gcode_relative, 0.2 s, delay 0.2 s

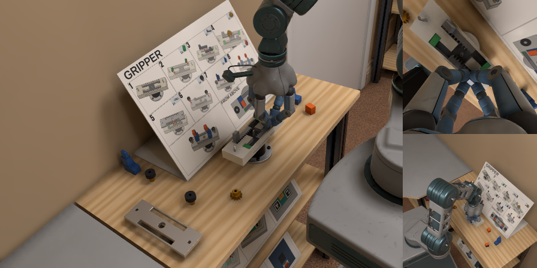R 402 -16 91, 5 3 -100, 15 -99 -3, 8, tips 0 -12 158, 12 0 157, 0 15 158, -12 0 157. Base. Camera -123 581 722, 62 -46 -64, -68 -72 -14

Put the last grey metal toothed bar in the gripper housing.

G91 G1 X0.0 Y0.0 Z0.0 A0.0 B0.0 C0.0 S18.9
M100 (thumb) 0.0 -6.2 0.7
M100 (index) 5.3 0.0 0.4
M100 (middle) 0.0 5.5 -0.3
M100 (ring) -6.3 0.0 0.3
